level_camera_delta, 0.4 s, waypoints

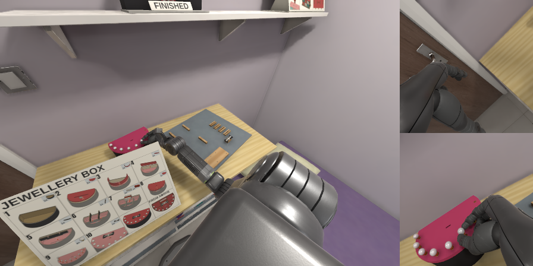R -290 531 480, -91 41 -7, -9 -1 100, 2, tips 15 34 124, 16 59 125, 6 44 71, -9 41 63, -21 39 57. L -735 347 83, 1 100 -1, 35 -1 -94, 96, tips 15 13 123, 23 -104 125, 6 -106 126, -10 -40 66, -21 -39 59. Base. Head -47 43. Camera 628, 1 70 72, 100 -2 0

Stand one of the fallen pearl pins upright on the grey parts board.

R497498501503493491498t500502500i500499500m499500500r500500501l500500500 L500500500t500500500i500498500m500500500l500500500 B500500500
